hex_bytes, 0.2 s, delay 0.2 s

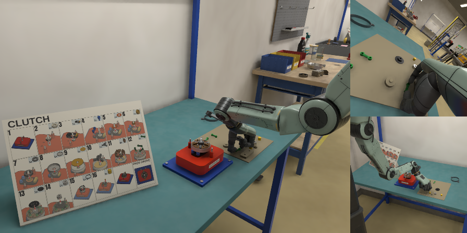R 289 580 1004, 3 100 2, 81 -3 58, 14, tips 23 32 129, 23 78 131, 8 52 85, -13 48 75. Base. Camera 587, 1 39 92, 100 -3 0

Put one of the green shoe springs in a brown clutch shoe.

8007FD7C6800800800FFF7FF8117F88008008008007FF7EF8008107E8800800800
